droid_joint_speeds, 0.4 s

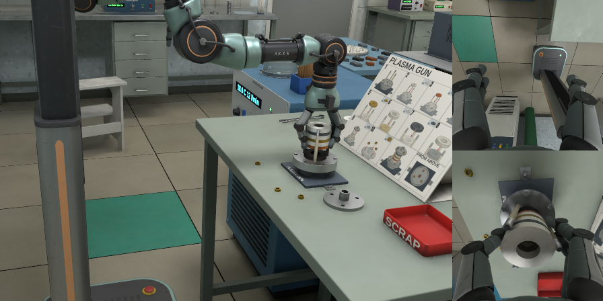R joints 17 8 74 7 -91 -3, 510 -294 91, 0 0 -100, 100 2 0, 50, tips 0 -34 145, 12 33 147, -12 32 146. L joints -23 31 139 30 -109 114, 276 290 225, -1 0 -100, 0 -100 0, 126, tips 0 75 145, 12 -74 147, -12 -74 147. Torso joints 945. Base. Camera -104 -1403 554, 30 88 -37, 95 -30 4

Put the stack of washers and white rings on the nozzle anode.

[0.01, 0.04, 0.37, 0.04, -0.38, 0.04, 0.72, 0.000, 0.000, 0.000, 0.000, 0.000, 0.000, 0.000, 0.000, 0.000, 0.00, -0.01, 0.00, 0.00, 0.00, 0.00, 0.00, 0.000, 0.000, 0.000, 0.000, 0.000, 0.000, 0.000, 0.000, 0.000, 0.000, 0.000, 0.000, 0.000]
